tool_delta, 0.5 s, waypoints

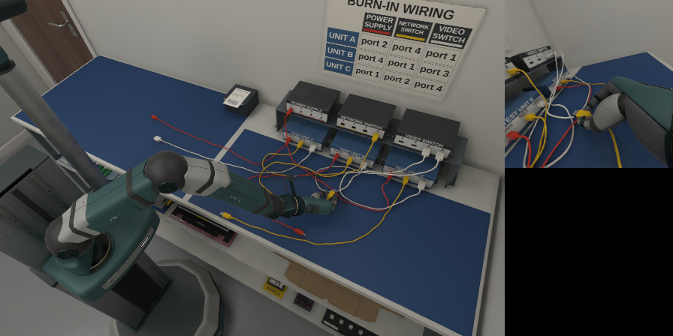R 175 913 579, 49 52 70, 82 0 -57, 4, tips 15 32 124, 16 59 126, 7 44 64. Base. Camera 1819, -8 78 62, 100 10 0

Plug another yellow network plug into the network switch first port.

R538494493502500500496t501508498i502491497m500500500 B500500500
